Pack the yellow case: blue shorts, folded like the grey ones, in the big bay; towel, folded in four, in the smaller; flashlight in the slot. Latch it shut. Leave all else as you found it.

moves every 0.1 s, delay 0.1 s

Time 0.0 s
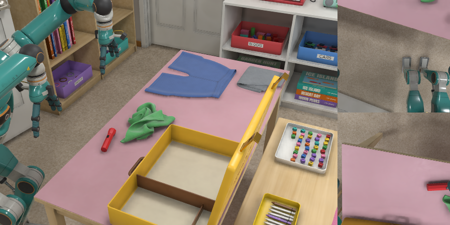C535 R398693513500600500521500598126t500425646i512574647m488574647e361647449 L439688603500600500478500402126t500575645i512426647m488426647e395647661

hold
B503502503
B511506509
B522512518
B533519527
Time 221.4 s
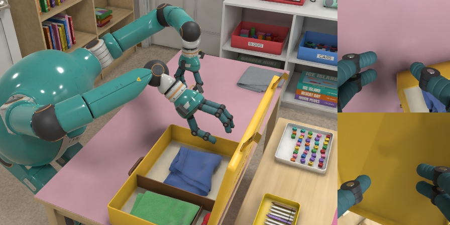C535 R535665458573559465553419475054t500464645i512535647m488535647e425650449 L518700570499600500571500429039t500528646i512472647m488473646e498655640

R514480497499500497500
R512484497499500497500
R508491498
hold
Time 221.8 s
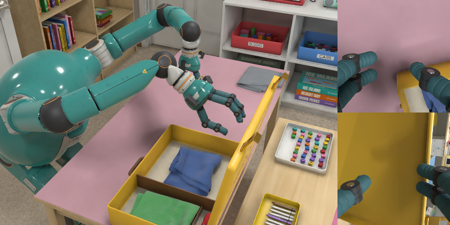C535 R541657457575556464550417476054t500464645i512535647m488535647e429647454 L518700570499600500571500429039t500528646i512472647m488473646e498655640

R500499500
hold
hold
hold
R505499497
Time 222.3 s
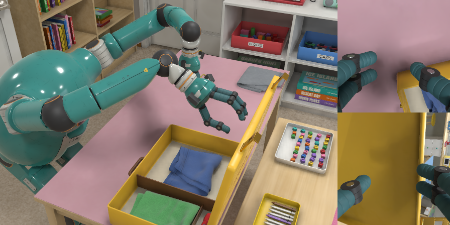C535 R542656456576555464549416476054t500464646i512535647m488535647e430647455 L518700570499600500571500429039t500528646i512472647m488473646e498655640

R510497495
R514497494
R515497493499500500500
R516498493
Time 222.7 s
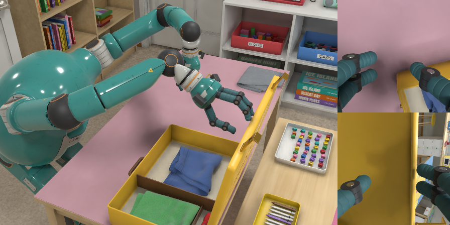C535 R546655454575555464550417476054t500464645i512535647m488535647e432648458 L518700570499600500571500429039t500528646i512472647m488473646e498655640

R516499492
R515501493
R513501494
R507501496
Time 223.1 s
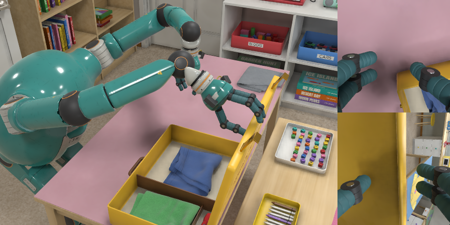C535 R554655451575555464550416476054t500464645i512535647m488535647e440650465 L518700570499600500571500429039t500528646i512472647m488473646e498655640

R502500499
hold
hold
R500500500
R500502500
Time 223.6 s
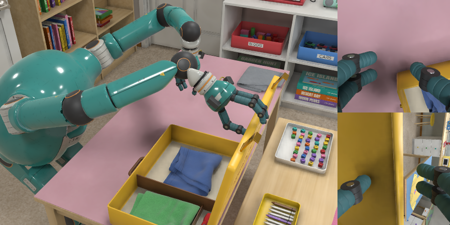C535 R554655451575555464549416477054t500464645i512535647m488535647e440650465 L518700570499600500571500429039t500528646i512472647m488473646e498655640

R500505500
R500507500
R500506500
R500506500
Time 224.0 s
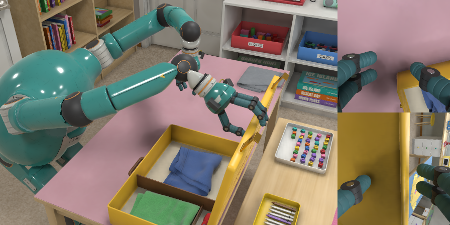C535 R554657451575555464549416476054t500464646i512535647m488535647e440650464 L518700570499600500571500429039t500528646i512472647m488473646e498655640

R499506500
R499506500e496500496
R500506501e497499498
R500506500
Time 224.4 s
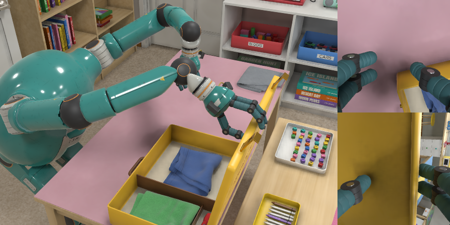C535 R554660451576555464549416477054t500464645i512535647m488535647e439651463 L518700570499600500571500429039t500528646i512472647m488473646e498655640

R500506500
R500506500
R500506500499500499500
hold
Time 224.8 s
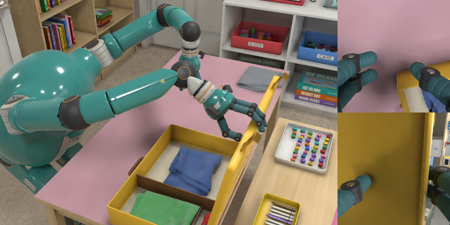C535 R554662451576554464549416477054t500464645i512535647m488535647e438652462 L518700570499600500571500429039t500528646i512472647m488473646e498655640

hold
hold
R496500502500500499500
R493500504499500498500
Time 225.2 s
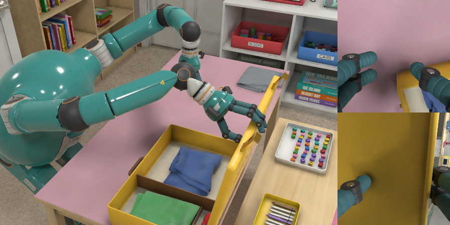C535 R554663451576554463548416477055t500464645i512536647m488536647e438652461 L518700570499600500571500429039t500528646i512472647m488473646e498655640

R491499504499500497500i500499500
R490499504499500497500
R490499504499500497500i500498500
R489499505498500496500m500498500
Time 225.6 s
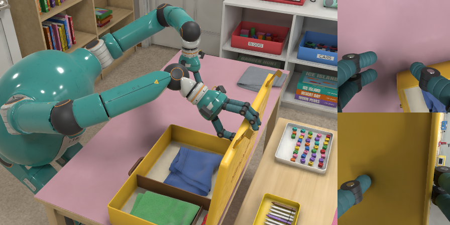C535 R550662453578550462545413479055t500464646i512536647m488536647e434652457 L518700570499600500571500429039t500528646i512472647m488473646e498655640

R488500506498500496500
R488500506498500496500
R488501506498500495500
R487501506498500494500e485498489
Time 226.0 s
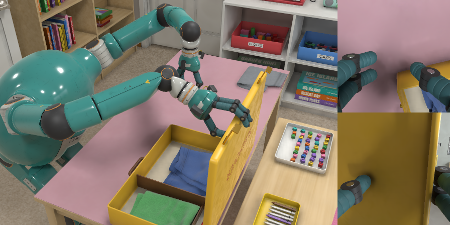C535 R545661455581543461539410481054t500464646i512535647m488535647e429651452 L518700570499600500571500429039t500528646i512472647m488473646e498655640

R486501506497500494500i500498500
R486501506497500495500
R487501506497500495500
R487501506497500494500
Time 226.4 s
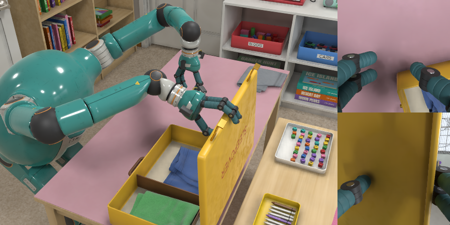C535 R539661458585534459531406485054t500464646i512535647m488535647e424651448 L518700570499600500571500429039t500528646i512472647m488473646e498655640

R486502507497499493500
R486502507497500494500
R486502506497500494500
R487503507497500494500m500499499
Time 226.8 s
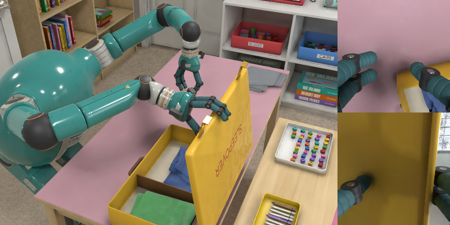C535 R533662460587525458522403490054t500464646i512535647m488535647e419653444 L518700570499600500571500429039t500528646i512472647m488473646e498655640

R486504506497500494500
R487504506497500494500e493502495
R487504506497500494500m500501501
R488503506497500494500m500501501
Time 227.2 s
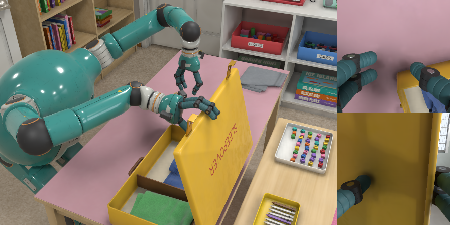C535 R526663463590513457512401494053t500464646i512534647m488534646e416655441 L518700570499600500571500429039t500528646i512472647m488473646e498655640

R489504506498500495500i500501500
R489504505498500495500i500501500
R489504505497500495500
R489505505497500495500
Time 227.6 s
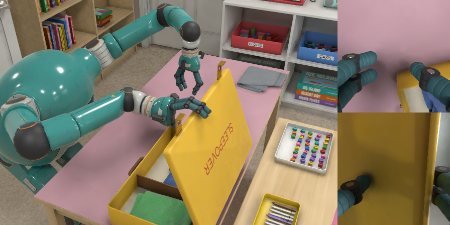C535 R522664465590506457505400497054t500464646i512535647m488535647e414656439 L518700570499600500571500429039t500528646i512472647m488473646e498655640

R490505505498500496500
R491504504498500496500
R492504504498500496500
R493504504498500496500e500501500
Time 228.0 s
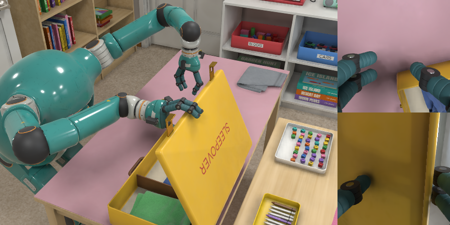C535 R518666467590498457498400501054t500464646i512535647m488535647e413659438 L518700570499600500571500429039t500528646i512472647m488473646e498655640

hold
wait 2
R500500500
hold
R497500501t500501500
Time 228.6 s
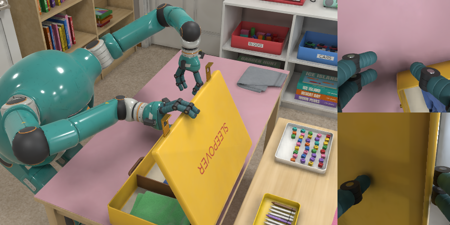C535 R516666468590495457496400502055t500463646i512535647m488535647e413659438 L518700570499600500571500429039t500528646i512472647m488473646e498655640

R494500503500500501500
R492500504
R492500504501501501500
R492500504501501502500
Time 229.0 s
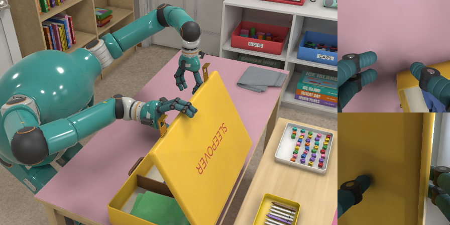C535 R514667469590496457497400502054t500464646i512535647m488535647e412659437 L518700570499600500571500429039t500528646i512472647m488473646e498655640

R491500504501500502500
R491500504
R491500505501500502500
R490500505501500503500
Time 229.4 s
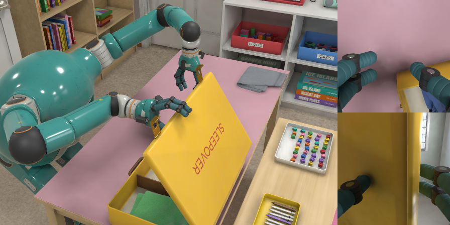C535 R510667471590499457499400500054t500464646i512535647m488535647e411658437 L518700570499600500571500429039t500528646i512472647m488473646e498655640

R489500505502500504500
R489502504503500505500
R489503505503500506500e495491502
R489504505503500506500
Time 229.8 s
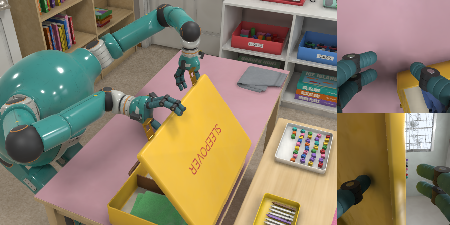C535 R506667473590505457505400498054t500464646i512535647m488535647e409657437 L518700570499600500571500429039t500528646i512472647m488473646e498655640

R489504505503500506500
R489505505503500507500
R490505505503501507500
R490506505503501506500
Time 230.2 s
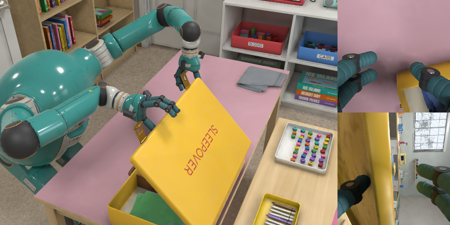C535 R501669475589516458514401494055t500463646i512535647m488535647e407654437 L518700570499600500571500429039t500528646i512472647m488473646e498655640

R490506505503500506500
R490507505503500506500
R490507505503500506500t500502500
R491508505503500506500
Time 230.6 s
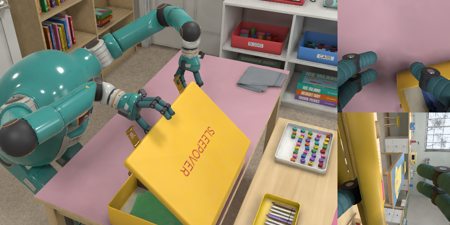C535 R496672477587525458523403489055t500463646i512535647m488535647e406652437 L518700570499600500571500429039t500528646i512472647m488473646e498655640

R491509504503500506500t500502499
R491510504503500506500t500502499
R491510504503500506500
R491510504503500506500
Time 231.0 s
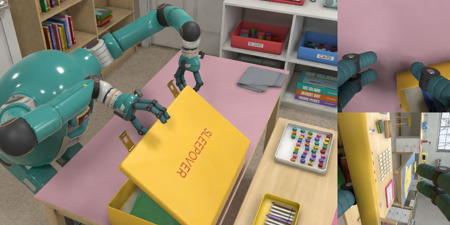C535 R492677479584535459532406485054t500464645i512535647m488535647e406652437 L518700570499600500571500429039t500528646i512472647m488473646e498655640

R491510504503500506500t500502500
R492511504503500506500
R493511504503500506500e499497501
R494511503503500505500t500501500e499497502
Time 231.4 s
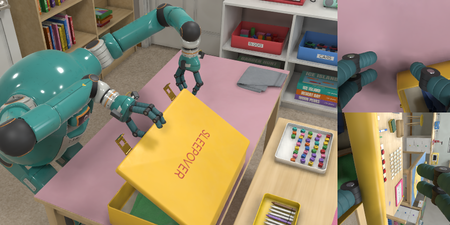C535 R488681481581543461539410481053t500465645i512535647m488535647e405652437 L518700570499600500571500429039t500528646i512472647m488473646e498655640

R494510503503500505500
R494511503503500505500
R495510502502500505500
R495510502502500505500
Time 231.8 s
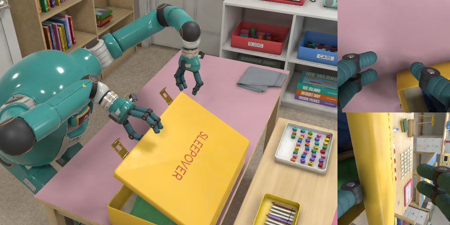C535 R486686482578551463546414478054t500465645i512535647m488535647e405651437 L518700570499600500571500429039t500528646i512472647m488473646e498655640

R495511502502500504500
R495511502502500504500t500500501
R496511502502500504500
R497510502502500504500
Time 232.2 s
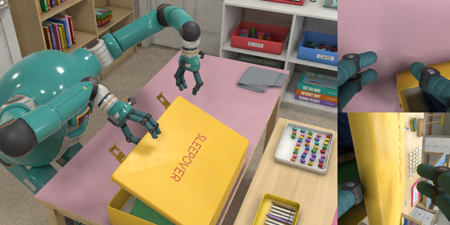C535 R484691483574557464551418476054t500464646i512535647m488535647e405652437 L518700570499600500571500429039t500528646i512472647m488473646e498655640

R497510502502500504500t500501500
R497509502502500504500t500501499
R497509501502500504500
R498509501502500503500t500502499
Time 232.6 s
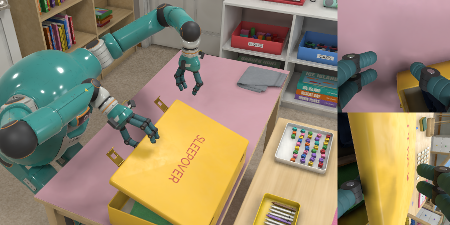C535 R482696484571562466556421473055t500463646i512535647m488535647e406653437 L518700570499600500571500429039t500528646i512472647m488473646e498655640

R498509501501500503500
R498508501501500503500
R498507501501500503500
R499504500501500502500
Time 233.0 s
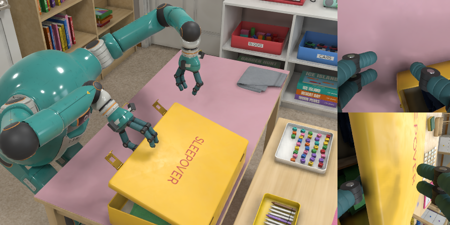C535 R481700484568565467559424472054t500464645i512535647m488535647e407654437 L518700570499600500571500429039t500528646i512472647m488473646e498655640

hold
R500500500
hold
hold
R499502500
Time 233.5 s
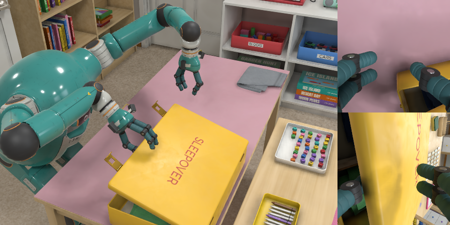C535 R481701484567567468560426471054t500464645i512535647m488535647e407655437 L518700570499600500571500429039t500528646i512472647m488473646e498655640

R499504500501500501500
R499505501501500502500t500501500
R498505501501500502500
R498506501501500502500e499498500
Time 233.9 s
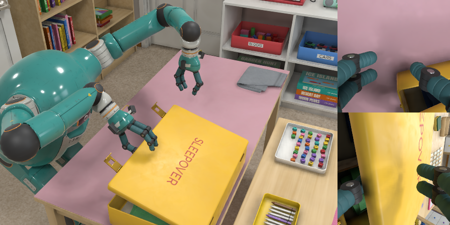C535 R480703484566569468562427471054t500464645i512535647m488535647e407655436 L518700570499600500571500429039t500528646i512472647m488473646e498655640

R498507500501500502500
R498507501502500502500
R498508501502500503500
R498508501501500503500
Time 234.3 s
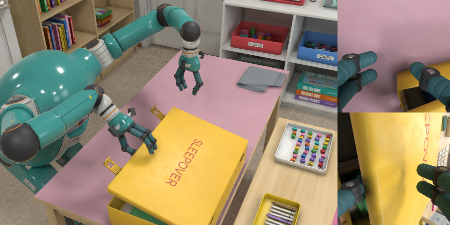C535 R480706485563571470564430469054t500464645i512535647m488535647e407656436 L518700570499600500571500429039t500528646i512472647m488473646e498655640

R498508501501500503500
R498508501501500502500
R499508500502500502500
R499508500502500503500
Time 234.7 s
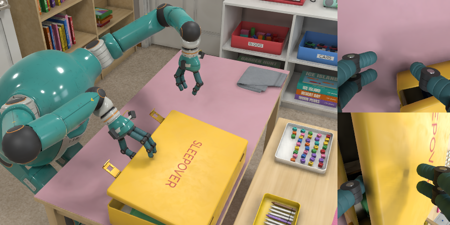C535 R479709485561573471566432468054t500464645i512535647m488535647e408657436 L518700570499600500571500429039t500528646i512472647m488473646e498655640

R499507501501500503500
R498507501501500502500
R498507501501500502500
R498506501
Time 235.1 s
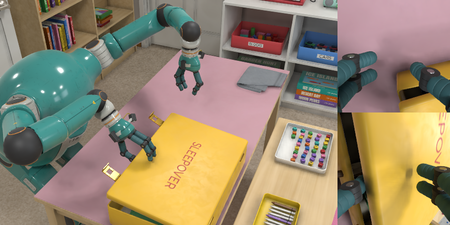C535 R478713485558576472569436467054t500464645i512535647m488535647e409658436 L518700570499600500571500429039t500528646i512472647m488473646e498655640

R498506501
R497505501
R497504502
hold
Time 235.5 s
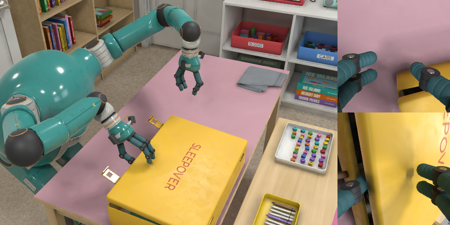C535 R477716486558577472569436467054t500464645i512535647m488535647e409659436 L518700570499600500571500429039t500528646i512472647m488473646e498655640

hold
R500500500
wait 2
R500500500
hold
R500501500
R499501500t500502501
R499501501
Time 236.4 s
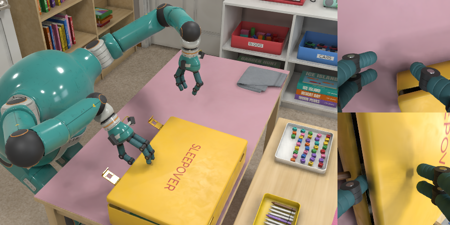C535 R477716486558577472569436467054t500464645i512535647m488535647e409659436 L518700570499600500571500429039t500528646i512472647m488473646e498655640

R499501500
R500502500t500501500
R500502500
R500502500t500499500
R500502500t500498500
R500502500
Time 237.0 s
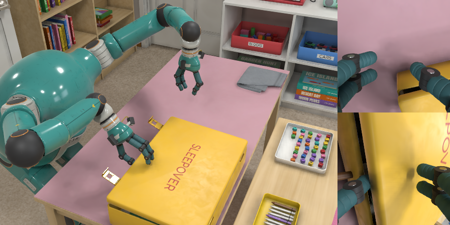C535 R476717486558577472569436467051t500467646i512535647m488535647e410660436 L518700570499600500571500429039t500528646i512472647m488473646e498655640

R500503500t500497500
R499503500
R499503500t500495500
R499503500
Rt500494500
R499504501t500493500
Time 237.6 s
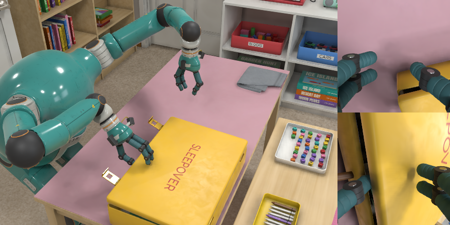C535 R476717486558577472569436467051t500467645i512535647m488535647e410660436 L518700570499600500571500429039t500528646i512472647m488473646e498655640

Rt500492501
R498504501t500491501
Rt500490502
R498504501t500489502
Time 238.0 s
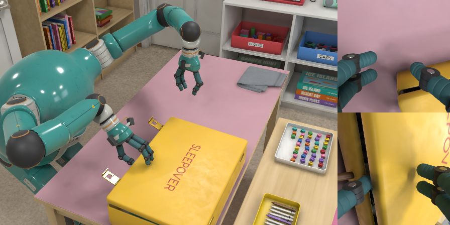C535 R476717486558576472569436467050t500468644i512535647m488535647e410660436 L518700570499600500571500429039t500528646i512472647m488473646e498655640

R500500500500500500500t500488502
Rt500487502
Rt500487501
hold
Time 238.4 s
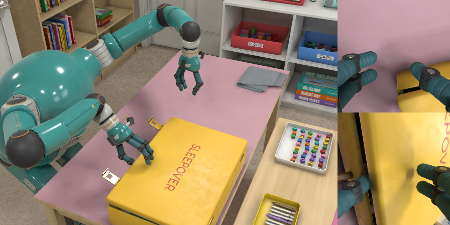C535 R476717486559576472568435467052t500466645i512535647m488535647e410660436 L518700570499600500571500429039t500528646i512472647m488473646e498655640

hold
Rt500488501
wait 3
R498503501t500488501
hold
R498503501
R497503501
hold
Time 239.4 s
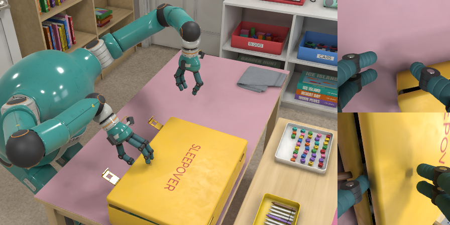C535 R476716486559576472568435467054t500464645i512535647m488535647e410660436 L518700570499600500571500429039t500528646i512472647m488473646e498655640

R497503501
Rt500488500
Rt500498500
R499501500t500508500
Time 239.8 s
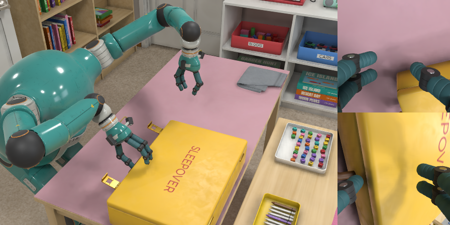C535 R475717487558576472569435467064t500454646i512535647m488535647e410660436 L518700570499600500571500429039t500528646i512472647m488473646e498655640

R498501501t500509500
Rt500507500
R500500501t500503499e502505499
R500501502500499500500e506525495
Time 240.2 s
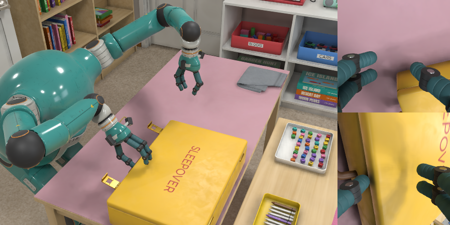C535 R475717487558576472569435467055t500463646i512535647m488535647e410660436 L518700570499600500571500429039t500528646i512472647m488473646e498655640

R500501501e509542493
R499502499e508541495
R499501499499501500500e507532498 Le500500500
R499501500e507524499
